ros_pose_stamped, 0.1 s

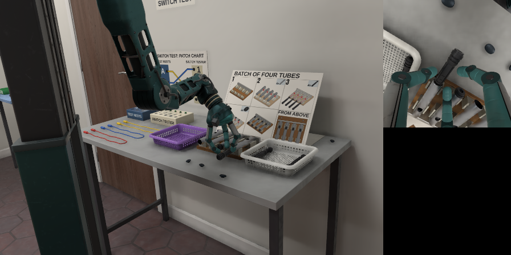R 390 199 52, 12 -6 -99, -57 81 -12, 43, tips 0 -30 152, 26 15 152, -26 15 153. Base. Camera 90 -818 458, 17 94 -29, 98 -20 -8
pose: {position: {x: 0.3903, y: 0.1993, z: 0.0525}, orientation: {x: -0.305, y: 0.950, z: -0.048, w: 0.046}}
gripper: {position: 0.0428}
thumb: {thumb_x: 0.0000, thumb_y: -0.0297, thumb_z: 0.1523}
index: {index_x: 0.0256, index_y: 0.0148, index_z: 0.1524}
middle: {middle_x: -0.0258, middle_y: 0.0149, middle_z: 0.1526}
base: {forward: 0.0000, left: 0.0000, turn_left: 0.000}

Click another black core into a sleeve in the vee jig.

pose: {position: {x: 0.3722, y: 0.1857, z: 0.0664}, orientation: {x: -0.372, y: 0.925, z: -0.034, w: 0.072}}
gripper: {position: 0.0341}
thumb: {thumb_x: 0.0000, thumb_y: -0.0247, thumb_z: 0.1523}
index: {index_x: 0.0216, index_y: 0.0128, index_z: 0.1524}
middle: {middle_x: -0.0208, middle_y: 0.0119, middle_z: 0.1526}
